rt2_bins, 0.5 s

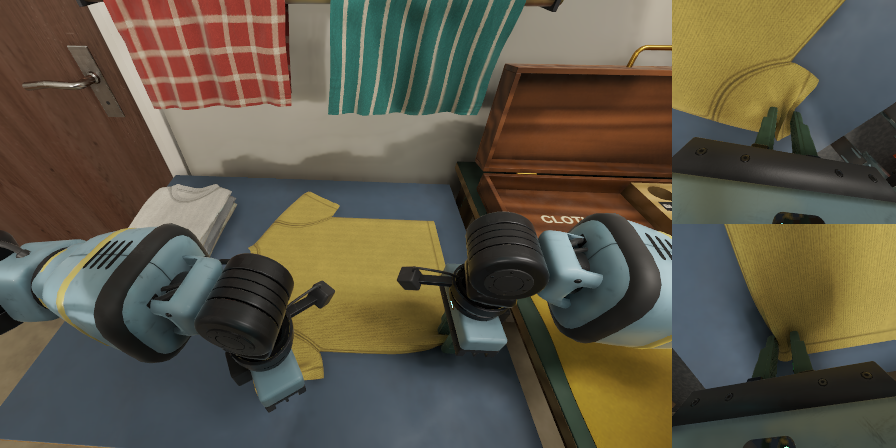R 411 -163 794, -1 0 -100, 100 1 -1, 19. L 343 92 795, 0 0 -100, -86 -52 0, 20. Base. Head 3 46. Camera 216 4 1242, 70 4 -71, 5 -100 0

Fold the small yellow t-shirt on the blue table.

0 132 128 128 128 128 128 233 132 131 127 128 128 129 230 128 128 128 128 128
